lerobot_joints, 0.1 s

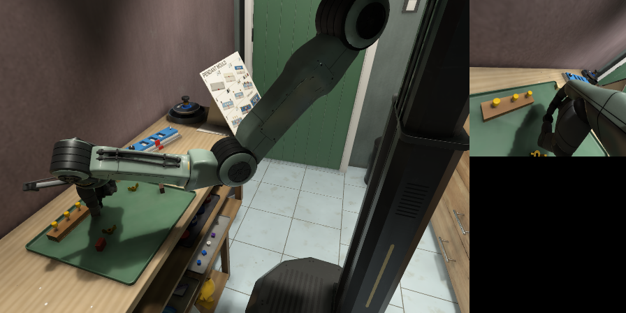R joints -41 37 73 -40 -108 82, 630 313 58, 2 0 -100, 58 -81 1, 7, tips 22 37 128, 24 73 131, 8 54 78, -14 50 70. Torso joints 612. Base. Camera 65 713 585, 32 -78 -54, -93 -37 -2
{"j1.pos": -41.2, "j2.pos": 36.7, "j3.pos": 73.5, "j4.pos": -39.8, "j5.pos": -108.1, "j6.pos": 82.3, "grip.pos": 6, "thumb_x.pos": 22.1, "thumb_y.pos": 36.9, "thumb_z.pos": 128.2, "index_x.pos": 24.0, "index_y.pos": 72.5, "index_z.pos": 130.7, "middle_x.pos": 8.1, "middle_y.pos": 53.6, "middle_z.pos": 78.2, "ring_x.pos": -13.6, "ring_y.pos": 49.8, "ring_z.pos": 69.6, "t1.pos": 612.4, "forward.pos": 0.0, "left.pos": 0.0, "turn_left.pos": 0.0}

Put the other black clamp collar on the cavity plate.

{"j1.pos": -38.0, "j2.pos": 31.4, "j3.pos": 84.6, "j4.pos": -41.8, "j5.pos": -106.8, "j6.pos": 77.6, "grip.pos": 0, "thumb_x.pos": 22.4, "thumb_y.pos": 39.7, "thumb_z.pos": 127.0, "index_x.pos": 24.5, "index_y.pos": 69.0, "index_z.pos": 129.4, "middle_x.pos": 8.1, "middle_y.pos": 53.7, "middle_z.pos": 78.2, "ring_x.pos": -13.5, "ring_y.pos": 49.8, "ring_z.pos": 69.5, "t1.pos": 612.3, "forward.pos": -0.1, "left.pos": 0.0, "turn_left.pos": 0.0}
